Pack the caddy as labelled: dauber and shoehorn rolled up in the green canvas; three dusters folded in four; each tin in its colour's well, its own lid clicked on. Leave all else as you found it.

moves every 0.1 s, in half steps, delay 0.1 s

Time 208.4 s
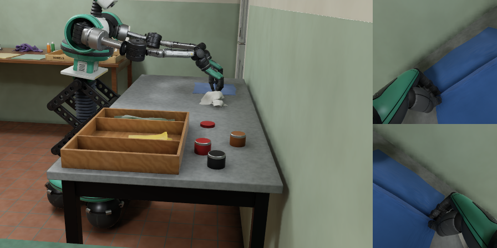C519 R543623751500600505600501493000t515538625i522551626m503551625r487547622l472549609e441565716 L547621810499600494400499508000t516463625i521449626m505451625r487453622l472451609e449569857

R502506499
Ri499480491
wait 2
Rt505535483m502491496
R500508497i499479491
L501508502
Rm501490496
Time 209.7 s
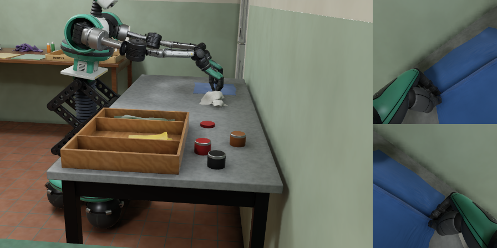C519 R543623751500600505600501493000t515538625i521550626m502549625r487547622l472549609e441565717 L547621810499600494400499508000t516463625i520449626m505451625r487453622l472451609e449569857

Ri498479490
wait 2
R500494497 L501496502
R498480497498502501500 L501482504
R498458497 L501462504502500499500
R496442498499502498500 L498446504
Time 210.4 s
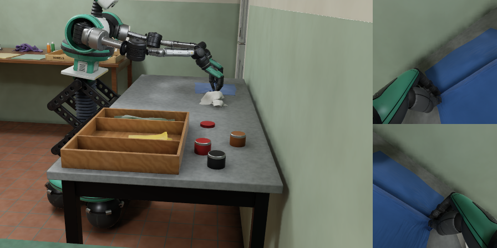C519 R543617751499600505600501492000t516539625i521551626m502548625r487547622l472549609e441563715 L547616810499600495400499508000t516462625i520449626m505451625r487453622l472451609e449567859

R492436499 L494438502
R487438499 L488438501
R484438499 L485440503
R481440501 L481440504
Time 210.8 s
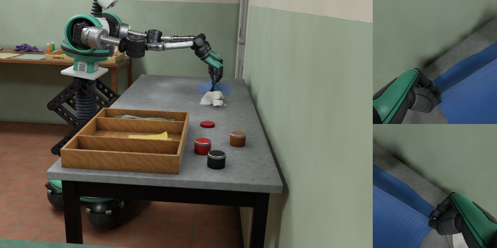C519 R541606751500600505600500491000t515539625i521551626m502548625r487547622l472549609e441559711 L545605811499600495400500508000t516462625i520449626m505451625r487453622l472451609e450563862

R476442500e493472473 L475442503
R471444501 L471442504e495478528
R464450501 L465446503e493478532
R457454501 L458452503
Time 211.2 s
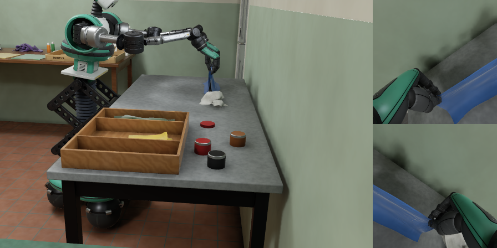C519 R535594752500600505600500491000t515539625i521551626m502548625r487547622l472549609e439553705 L540593811500600495400500507000t516462625i520449626m505451625r487453622l472451609e449559868

R451462503 L452462505
R446466504 L447466505
R443472503 L443472506
R443476503 L443476506
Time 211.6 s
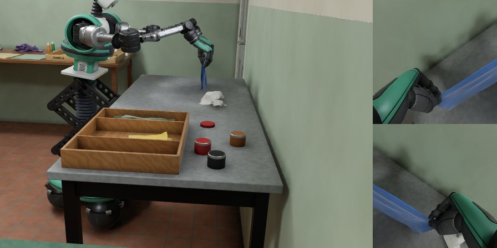C519 R523586753500600505600500491000t515539625i521551626m502548625r487547622l472549609e435552698 L527585812500600495400500507000t516462625i520449626m505451625r487453622l472451609e446558876

R453482504 L452484505
R465490503 L463490504
R481496501 L481494501
L494498502
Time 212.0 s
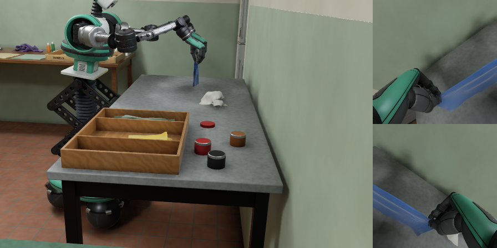C519 R517584753500600505600500491000t515539625i521551626m502548625r487547622l472549609e432552694 L521583812500600495400500507000t516462625i520449626m505451625r487453622l472451609e443558881

R499500498
hold
hold
hold
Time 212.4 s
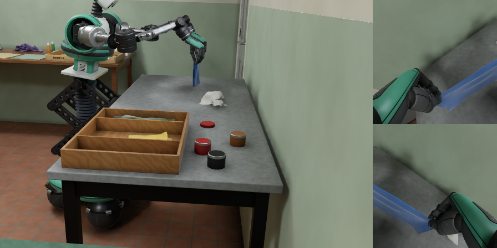C519 R516584753500600505600500491000t515539625i521551626m502548625r487547622l472549609e432552693 L521583813499600495400500507000t516462625i520449626m505451625r487453622l472451609e443558881

hold
hold
hold
hold
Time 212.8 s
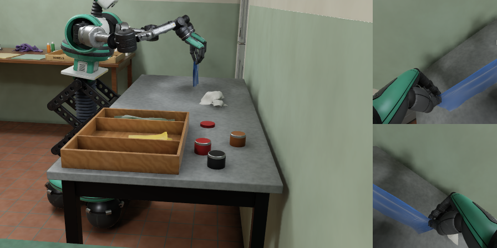C519 R516584753500600505600501491000t515539625i521551626m502548625r487547622l472549609e432552693 L521583813499600495400499507000t516462625i520449626m505451625r487453622l472451609e443558881

hold
hold
hold
hold
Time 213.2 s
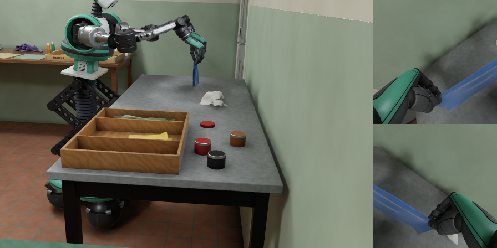C519 R516584753500600505600501491000t515539625i521551626m502548625r487547622l472549609e432552693 L521583813499600495400499507000t516462625i520449626m505451625r487453622l472451609e443558881

hold
hold
hold
hold
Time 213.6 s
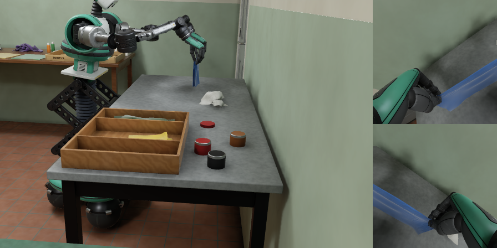C519 R516584753500600505600501491000t515539625i521551626m502548625r487547622l472549609e432552693 L521583813499600495400499507000t516462625i520449626m505451625r487453622l472451609e443558881

hold
hold
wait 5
R493506500 L493508500
R486516500502498499500 L486518500502502499500
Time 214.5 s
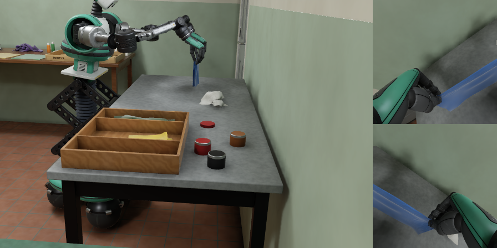C519 R516584753500600505600501492000t515539625i521551626m502548625r487547622l472549609e432552693 L521584812499600495400499507000t516462625i520449626m505451625r487453622l472451609e443558881

R476526500 L477528502500502497500
R467532501500500497500 L470532502500500497500
R463534504499500496500e481510477 L463534504499500496500e479510529
R462534502499500496500 L462534505499500496500
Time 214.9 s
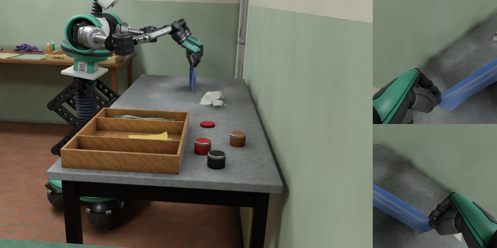C519 R510591754502600505600498492000t515539625i521551626m502548625r487547622l472549609e429555689 L515591813502600495400502508000t516462625i520449626m505451625r487453622l472451609e440561886

R462534502499500496500 L462534505499500496500
R462536502499500496500 L462534502499500496500
R462534502501500494500 L462534502501500494500
R462534502 L463534504501500494500
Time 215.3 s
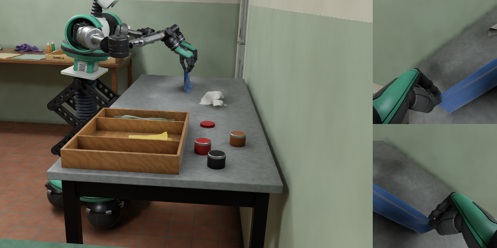C519 R501599755507600505599494492000t515539625i521551626m502548625r487547622l472549609e424558684 L506599814506600495401507508000t516462625i520449626m505451625r487453622l472451609e435564891

R463534504499500496500 L463534504499500496500
R465534503499500496500 L463534504499500496500
R464536501499500496500 L463536504499500496500
R464536501499500496500 L463536504499500496500
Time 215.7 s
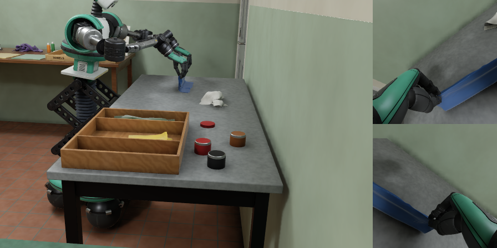C519 R494606755510599505599491492000t515539625i521551626m502548625r487547622l472549609e420562681 L499605814509599494401510508000t516462625i520449626m505451625r487453622l472451609e430568896

R462536502499500496500 L463534504501500494500
R462534502501500494500e482508488 L463534504501500494500
R462532502501500494500 L462534502499500496500
R461532503499500496500 L461532503499500496500
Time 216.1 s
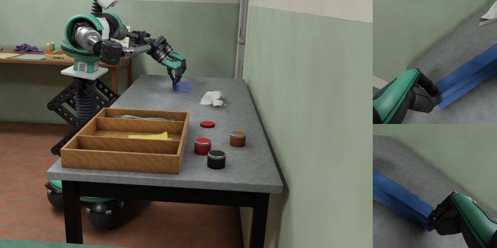C519 R487613756514599505599487492000t515539625i521551626m502548625r487547622l472549609e416564679 L491613815513599494401514508000t516462625i520449626m505451625r487453622l472451609e425570899

R461532503499500496500 L461530503
R462530502499500496500 L462530505500500497500
R468524500499500496500 L468524503500500497500
R476516500 L477516502500500497500e490500510
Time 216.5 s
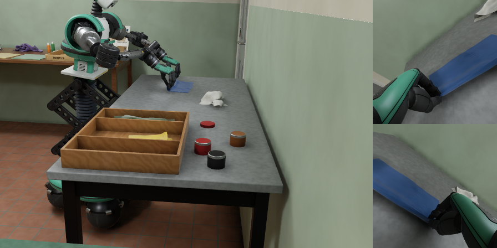C519 R478620756518598504598483492000t515539625i521551626m502548625r487547622l472549609e413567677 L483619815516598494402517508000t516462625i520449626m505451625r487453622l472451609e421572902

R487508502 L487508502e496496505
hold
R500500500 L500500500500500500500
hold
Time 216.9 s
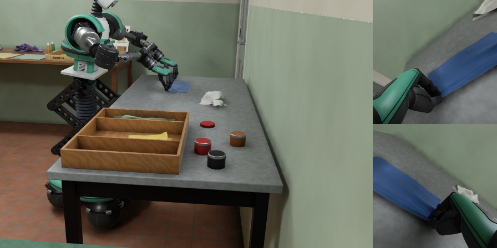C519 R477620757517598504598483492000t515539625i521551626m502548625r487547622l472549609e413568677 L482620816517598494402517508000t516462625i520449626m505451625r487453622l472451609e420572902

Rt504535483i497479490 L500500500t504467484i499520491m500507496
Rt502524489i498488495m502499498r500505500l499505501 Lt502476490i500510496m499501498r500495500l499495500
Rt500504497i499505500m500510500r500510500l499513501 Lt500496497i501496499m499490500r500490500l498485501
Rt500488500i500514500m501516501r500521502l500517501 Lt499510500i500486500m499486501r499479502l499483501
Rt500485500i500515500m501513500r500516501l501513500 Lt499514500i499485499m500487500r500485500l501485500
Rt500485501i500514499m501513501r500510499 Lt499514501i499487499m500489500r500490499
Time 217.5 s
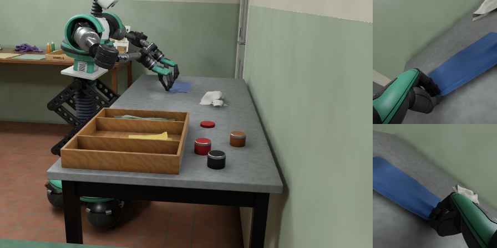C519 R477620756517598504598483492016t515532624i521563626m504562625r487565623l471565610e413568677 L482620816517598494402517508015t515468624i521437626m504438625r487435623l471434610e420572902

Rt500494500i500505499m501506500l501505499 Lt500506500i500495499m500494500l501496499
Rt500499500m500503500 Li500499500m500497501
hold
hold
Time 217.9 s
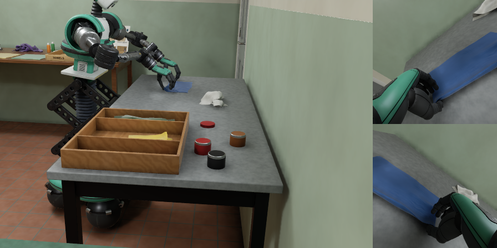C519 R477620756517598504598483492027t515526624i521568625m504567625r487568621l472570609e413568677 L482620816517598494402517508027t515474624i521432625m504432625r487432621l473430609e420572902

hold
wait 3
R498486501t500494500i500506500m500506500r500506500l500506500 L498484501t500506501i500494500m500494500r500493500l500493500
R497470500500498503500t500492500i500508500m500508500r500508500l500508500 L497468500500500503500t500508501i500493500m500492500r500492500l500492500
R499460498499492506500 L497460500502506506500
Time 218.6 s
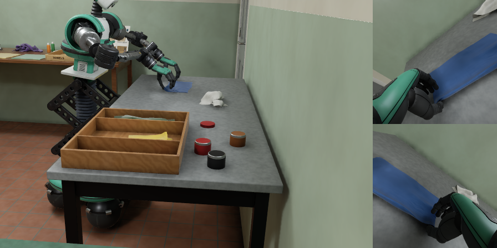C519 R477616756516599504599484493039t515520624i521574625m504574625r487574621l472576609e413567677 L482616816515599494402516509039t515480625i521427625m504426625r487426622l473423609e420571902

R500464500497484507500 L500462500502516506500t500503500
R502472503496476505500 L503470498503524505500
R501482504497472502500e489476488 L507480495502528503500
R502488503497470502500 L510486493502530503500
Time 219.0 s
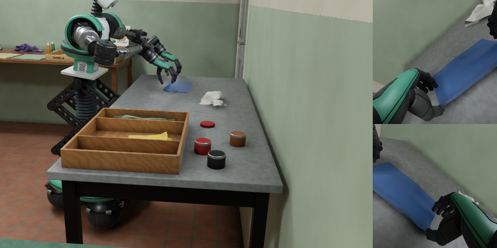C519 R477611757512599504599487509042t515518624i521576625m504575625r487576621l472578609e411562674 L482611815511599494404512524041t515481625i521425625m504424625r487424622l473422609e420567904

R502488506497470502500 L514488492504530502500
R504488509498470504500 L515488490504530502500
R505488511498470504500 L516488488504530502500
R505490511495470503500 L521490488502530503500
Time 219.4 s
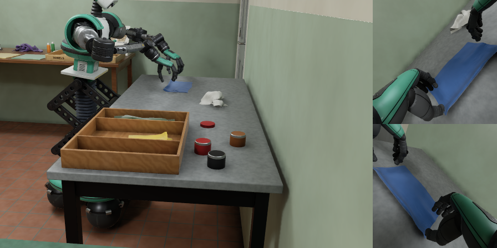C519 R478609759509600505595490531042t515518624i521576625m504575625r487576621l472578609e410560673 L485608813508600495411509545041t515481625i521425625m504424625r487424622l473422609e421565904

R505490511495468503500 L521490485502532503500
R505490514497468502500 L524490483503532500500
R506492515497470502500 L526490482503530500500e524492483
R507492517497470502500 L528492480504530502500e528490480
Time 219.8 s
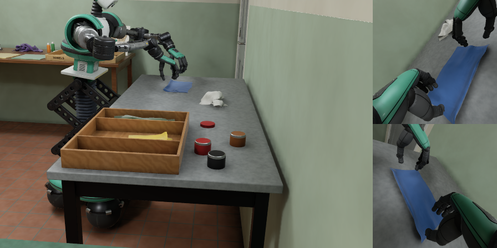C519 R479607762506600503585494552042t515518624i521576625m504575625r487576621l472578609e412558674 L490606809505600496424507564041t515481625i521425625m504424625r487424622l473422609e425564901

R507494517498470504500 L531492481504530502500
R508494519498470504500 L532494480504530502500
R509494520497470502500 L534494479504530502500
R509494520497468502500 L534496476504530502500
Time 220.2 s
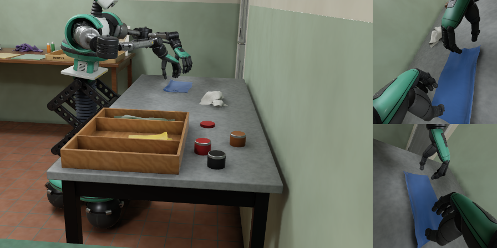C519 R481606766502600502571497570042t515518624i521576625m504575625r487576621l472578609e416557677 L497605805502600498440502580041t515481625i521425625m504424625r487424622l473422609e432563894

R508496519497470502500e523494518 L534496476503530500500
R507498517497476502500e522492517 L529498479501524502500
R505498514497482502500 L522498487501518502500
L511498492
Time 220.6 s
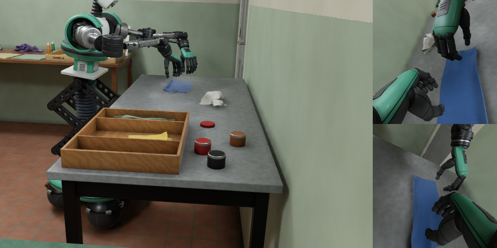C519 R482606769500600500557500582042t515518624i521576625m504575625r487576621l472578609e420556680 L503605801500600500456500590041t515481625i521425625m504424625r487424622l473422609e439564886

hold
R497500500
L498500501
hold
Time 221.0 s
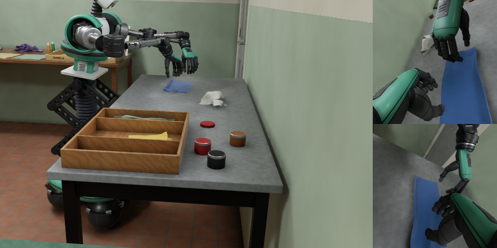C519 R482606769500600500557500582042t515518624i521576625m504575625r487576621l472578609e421556681 L504605800500600500456500590041t515481625i521425625m504424625r487424622l473422609e439564886

hold
L501500502
R500502500
hold
R500500500
hold
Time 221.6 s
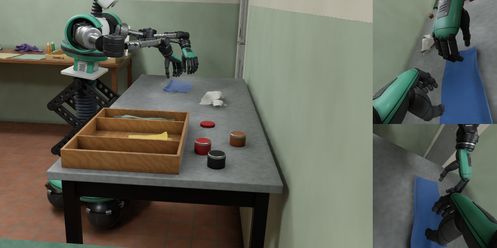C519 R482606769500600500557500582042t515518624i521576625m504575625r487576621l472578609e421556681 L504605801500600500456500590041t515481625i521425625m504424625r487424622l473422609e439564886

hold
R497500510500494500500 L500502490500508500500
R496502522500486500500 L501504477500514500500
R494506536500478500500 L505506465500522500500
R494510543500474500500 L506510457500528500500
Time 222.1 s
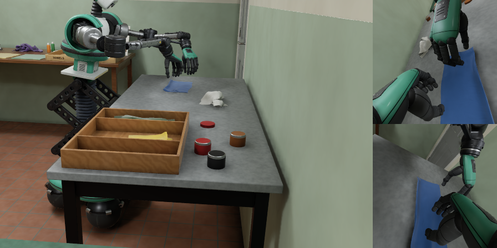C519 R482607774500600500549500587042t515518624i521576625m504575625r487576621l472578609e423557683 L504606796500600500465500594041t515481625i521425625m504424625r487424622l473422609e441565881

R494512546500470500500 L506512457502530499500
R494512543500470500500 L504514460502530499500
R494512536500470500500 L503514466499530498500
R494514529499470498500 L504516470499530498500
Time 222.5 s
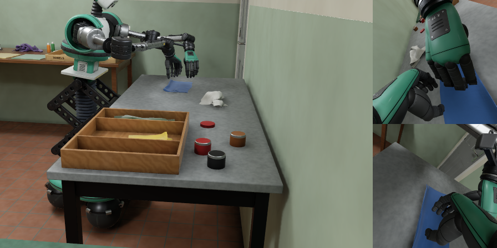C519 R480609783500600500528500596042t515518624i521576625m504575625r487576621l472578609e429560690 L505609788500600501487499599041t515481625i521425625m504424625r487424622l473422609e446567871

R496516522499470498500 L502516479500530500500
R499518516500472500500 L501518484500528500500
R500530507498480501500e509510516 L501530492502518499500e505504477
R500540503498490501500 L500540497502510499500e501508487
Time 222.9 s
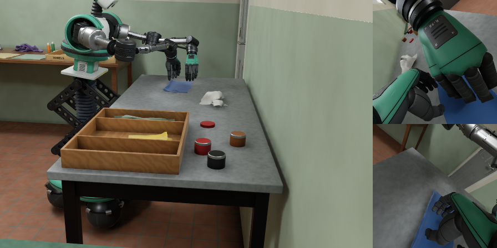C519 R480614786500600499509501600042t515518624i521576625m504575625r487576621l472578609e432563695 L506614784500600501507499600041t515481625i521425625m504424625r487424622l473422609e448568864

R500536500 L500536500
R499528498 L498530501
R500516500 L501516502
hold
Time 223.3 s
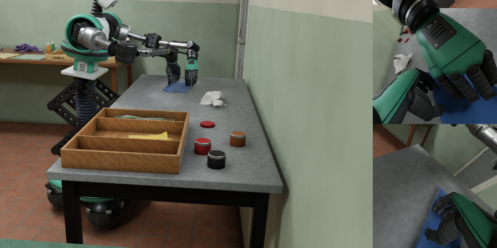C519 R480620786500600499508501600042t515518624i521576625m504575625r487576621l472578609e432565696 L506620784500600501508499600041t515481625i521425625m504424625r487424622l473422609e448570862

L500498500
hold
hold
hold
hold
R500498500 L500498500
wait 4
R498502501 L497502500
R498504501 L498506501
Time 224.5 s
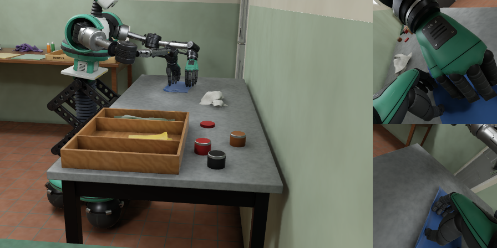C519 R480620786500600499508501600042t515518624i521576625m504575625r487576621l472578609e432565696 L506620784501600501508499600041t515481625i521425625m504424625r487424622l473422609e448570862

R500506500 L500506500
R500506500 L500506500
R499506498 L500506500
R499504498 L500506500
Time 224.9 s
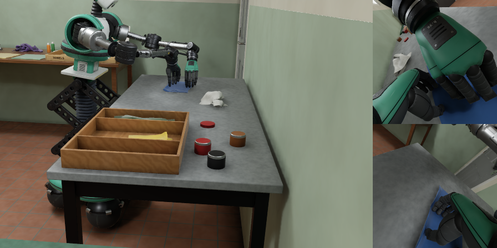C519 R480622786500600499508501600042t515518624i521576625m504575625r487576621l472578609e432566696 L506621784500600501508499600041t515481625i521425625m504424625r487424622l473422609e448571862

R500504500 L500504500
R500506500 L500506500i500499500
R500506500
hold
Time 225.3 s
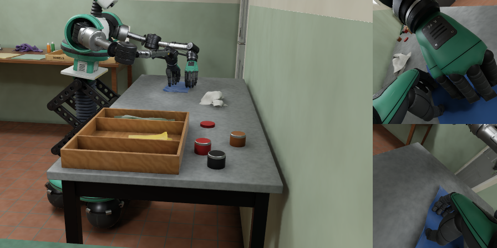C519 R480622786500600499508501600042t515518624i521575626m504575625r487576621l472578609e432566696 L506622784501600501508499600042t515482624i521426626m504425625r487424622l473422609e448571862

hold
Ri500500501 Lt500501500i501499501
hold
Rm500501501
hold
R499506498500500500500 Li500498500
hold
Ri500501500
Rt500505500i500494500m500495500r500495500l500494500 Lt500495500i500505500m500505500r500505500l500504500
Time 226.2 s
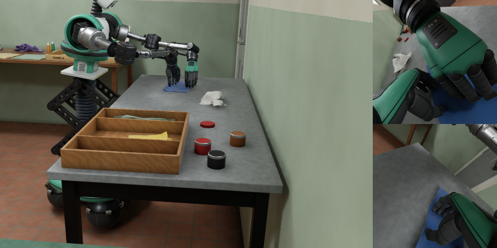C519 R480622786500600499508501600042t515518624i521575626m504575626r487576621l472578609e432566696 L506622784501600501508499600042t515482624i521425625m504425625r487424622l473422609e448571862

hold
Ri500494500m500494500r500495500l500494500 Lt500495500i500506500m500505500r500505500l500504500
Rt500504500i500493500m500494500r500495500l500494500 Lt500495500i500506500m500505500r500505500l500505500
Rt500504500i500493500m500494500r500495500l500495500 Lt500495500i500506500m500505500r500505500l500505500
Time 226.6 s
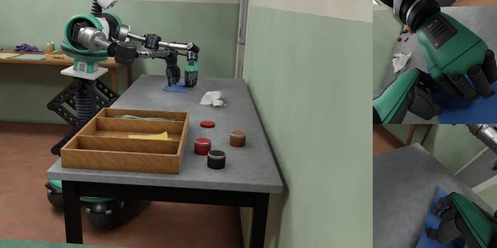C519 R480622787500600499508501600032t515522624i521569626m504569626r487570621l472570609e432566696 L506622784501600501508499600032t515477625i521431626m504430625r487430622l473427609e448571862

Rt500504500i500493500m500494500r500495500l500495500 Lt500495500i500506500m500505500r500505500l500505500
R502506499t500505500i500492500m500494500r500495500l500495500 Lt500495500i500506500m500505500r500505500l500505500
Rt500505500i500492500m500494500r500495500l500495500 Lt500495500i500506500m500505500r500505500l500505500
Rt500506500i500492499m500494500r500495500l500495500 Lt500494500i500506500m500505500r500505500l500505500
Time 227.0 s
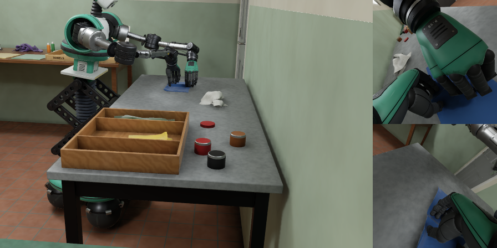C519 R480622787500600499508501600019t515527625i521560626m504561626r487563621l472564609e432566696 L506621784501600501508499600020t515472625i521438626m504437625r487437622l473434609e448571862

Rt500506500i500492499m500494500r500495500l501495500 Lt500494500i500507500m500505500r500505500l500505500
Rt500506500i500492500m500494500r500495500l501495500 Lt499494500i500507500m500505500r500505500l500505500
Rt500507500m500494500r500495500l500495500 Lt499494500i500507500m500505500r500505500l500506500
Rt501507500i500494499m500494500r500495500l500496500 Lt499494500i500508499m500505500r500505500l500506500
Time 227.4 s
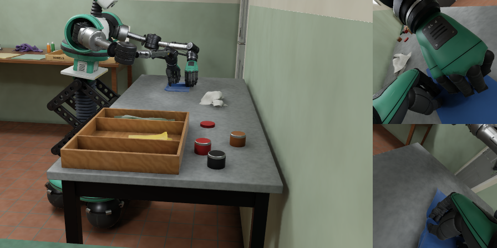C519 R480622786500600499508501600007t514531625i521552626m504555626r487557622l473558609e432566696 L506621784501600501508499600008t515466625i521444627m504443626r487443622l472440609e448571862

Rt501508499i500494498m500494499r500495500l500495500 Lt500493499i500508498m500506500r500505500l500506500
Rt501509499m500493499r500495500l500495500 Lt500492499i500508498m500506500r500505500l500506500
Rt501506499i500499500m500496499r500494500l500495500 Lt500496499i500504499m500506500r500505500l500506500
Rt502517495i499493498m501496498r500494500l500496500 Lt500495499i499504499r500506500l500505500
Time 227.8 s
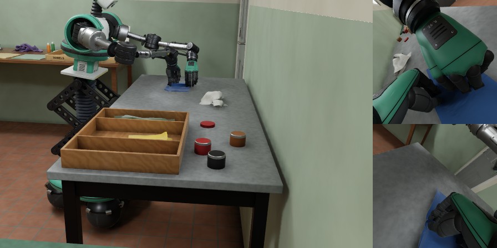C519 R480622786500600499508501600000t514535626i521550625m503550626r487551622l472552609e432566696 L506621784501600501508499600001t515464626i522447626m504449626r487449622l472448610e448571862

Rt503529488i498486494m501493495 Lt501483494i498511496m500504497
Rt505537482i497481491m501490494 Lt502471488i498517493m501506496
Rt505535483 Lt504463482i497522490m501508495
hold
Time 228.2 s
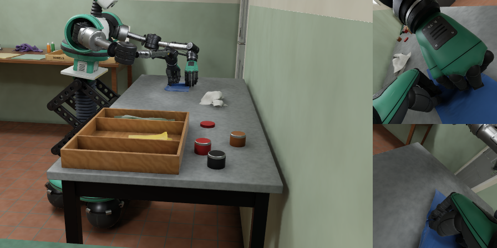C519 R480622786500600499508501600000t514538625i522550625m503549625r487547622l472549609e432566696 L506622784501600501508499600000t516462625i526449626m504450625r487453622l472451610e448571862

Li493519491
Li495521490
R499506498
hold
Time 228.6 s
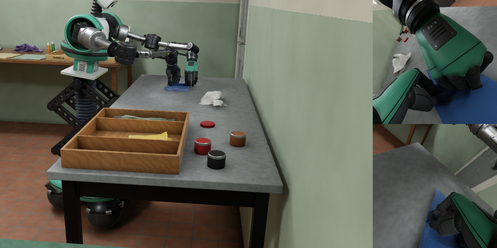C519 R480622787500600499508501600000t514539625i522550625m503549625r487547622l472549609e432566696 L505621784500600501508499600000t515460625i521447626m504450625r487454622l472451610e448571862

hold
R499508498
hold
hold
hold
R499506498
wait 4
R500508500
hold
hold
R499496498 L503496500
R499484498 L503482500
R500466500 L503464500
R497450500 L501450502
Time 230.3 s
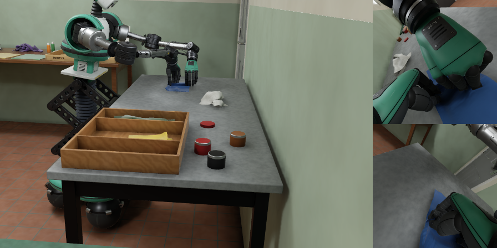C519 R480619786500600499508501600000t514539624i523550626m503549625r487547622l472549609e432565695 L506618784500600501508499600000t515460624i521447626m504450625r487454622l472451610e448570863

R497444500 L498446501
R497446500 L498444501
R497448500 L500446500
R500446500e504472499 L501446502
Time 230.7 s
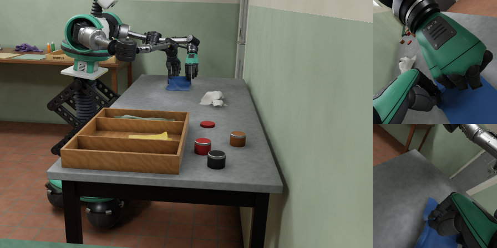C519 R480607786500600499508501600000t514539624i523550626m503549625r487547622l472549609e432561695 L506607784501600501508499600000t515460624i521447626m504450625r487454622l472451610e449565863

R500446500 L500444500
R498446501 L500444500
R497448500 L500446500e506470498
R499446498 L500446500
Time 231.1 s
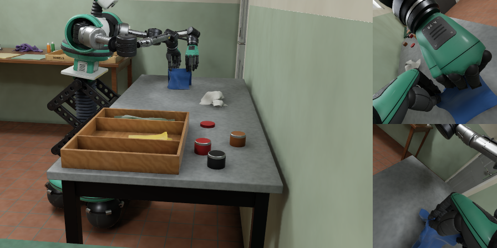C519 R480597786500600499508501600000t514539624i523550626m503549625r487547622l472549609e433556695 L506596784501600501508499600000t515460624i521447626m504450625r487454622l472451610e450560863

R500446500 L501446502
R498446501 L500446500
R498448501 L500446500
R497448500498500501500e505472507 L500444500
